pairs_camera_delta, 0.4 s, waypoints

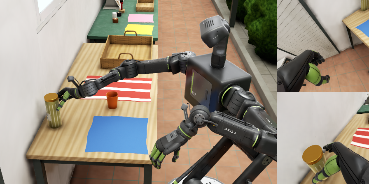R -420 56 1715, -73 67 12, -31 -48 82, 96, tips 15 -12 123, 21 106 124, 4 106 125, -13 107 122, -28 104 102. L 98 250 1215, -2 86 52, 98 -9 17, 50, tips 15 -14 124, 21 -79 126, 4 -80 125, -12 -80 122, -27 -82 109. Base. Camera 1061, 1 -86 -51

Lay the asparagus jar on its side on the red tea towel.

R: position x=-25 y=+23 z=+4 rotation rx=+0.0 ry=+0.0 rz=+0.1 thumb thumb_x=+0 thumb_y=+0 thumb_z=+0 index index_x=+0 index_y=+0 index_z=+0 ring ring_x=+0 ring_y=+0 ring_z=+0 little little_x=+0 little_y=+0 little_z=+0 | L: position x=+0 y=+0 z=+0 grip=+1 thumb thumb_x=+0 thumb_y=+0 thumb_z=+0 index index_x=+0 index_y=+0 index_z=+0 middle middle_x=+0 middle_y=+0 middle_z=+0 ring ring_x=+0 ring_y=+0 ring_z=+0 | base forward=+0 left=+0 turn_left=+0.0
